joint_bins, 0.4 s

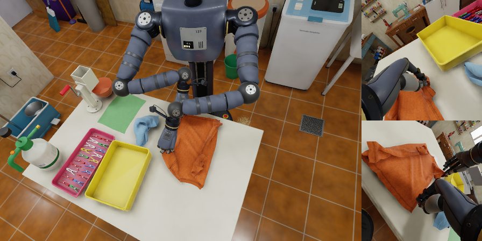R joints 62 23 -99 131 24 -109 93, 355 -49 933, -1 -20 -98, 99 11 -4, 0, tips 13 43 122, 22 50 126, 3 51 126, -13 51 121, -27 53 109. L joints 69 9 -84 84 37 -66 73, 574 -108 965, -2 -17 -98, -98 21 -2, 0, tips 15 -39 126, 21 -51 126, 8 -50 126, -12 -47 121, -27 -49 109. Torso joints 776. Base. Camera 968 147 1879, -51 -18 -84, -15 98 -12

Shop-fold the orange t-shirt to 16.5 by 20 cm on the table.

125 142 127 133 119 141 142 63 128 118 129 127 137 128 129 136 127 128 137 128 128 136 128 128 128 128 128 128 128 128 1 128 128 128 128 128 128 128 128 128 128 128 128 128 128 128 127 128 128 128
